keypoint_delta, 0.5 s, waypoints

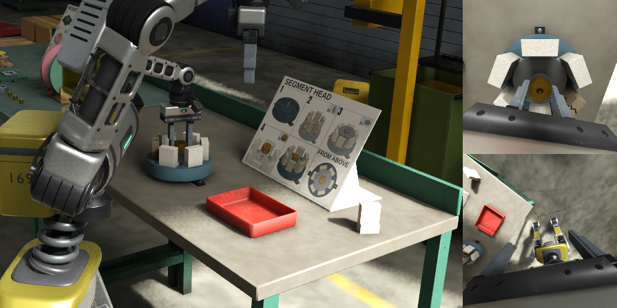R 46 312 1344, 0 100 0, -5 0 -100, 110. L -123 703 2039, 0 100 0, -92 0 -40, 41. Base. Camera 798, 1 34 94, 100 -4 0

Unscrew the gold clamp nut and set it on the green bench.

R500500500 L500500499553501476447500528 B500500500
